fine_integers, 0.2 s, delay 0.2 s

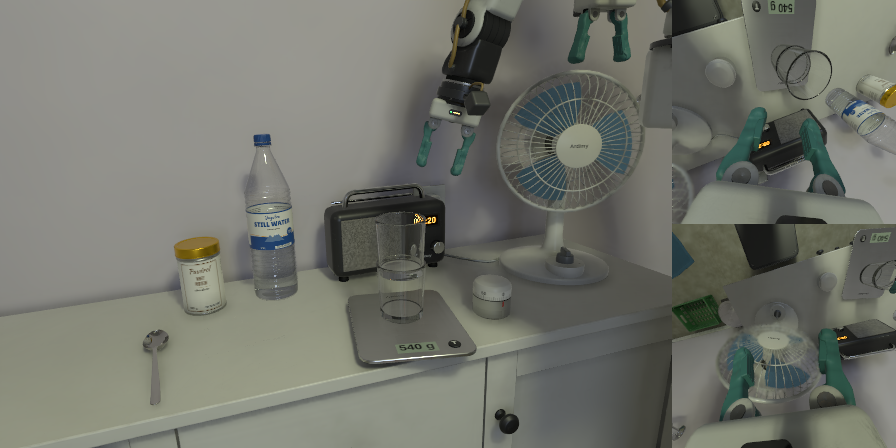R 337 47 415, 0 0 -100, 0 100 0, 72. L 373 301 267, 14 24 -96, 48 83 28, 38. Camera -238 640 360, 93 -25 -26, -28 -96 -5
33749,4719,41496,-1,-31402,33,7200,37260,30103,26685,7792,29376,4177,3800

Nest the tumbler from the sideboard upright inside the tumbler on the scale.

done
